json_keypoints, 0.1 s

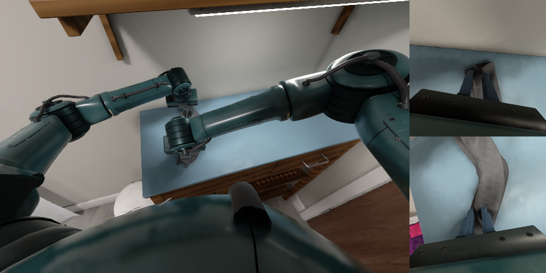R 398 142 182, 45 16 -88, 34 -94 0, 17. L 596 212 182, 45 15 -88, 34 -94 1, 21. Base. Head 12 50. Camera 105 17 613, 63 13 -76, 21 -98 0
{"right": {"points": [344.2, 122.9, 287.6, 391.5, 159.2, 181.8, 404.0, 124.7, 181.9]}, "left": {"points": [541.8, 194.2, 287.8, 602.5, 192.9, 182.3, 588.6, 231.8, 181.9]}, "base": [0.0, 0.0, 0.000], "head": [0.211, 0.869]}

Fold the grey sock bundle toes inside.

{"right": {"points": [344.2, 122.5, 287.3, 389.2, 165.3, 181.6, 406.2, 118.2, 181.7]}, "left": {"points": [541.8, 193.5, 288.7, 604.0, 188.0, 183.2, 587.1, 235.4, 182.8]}, "base": [0.0, -0.1, 0.000], "head": [0.209, 0.868]}
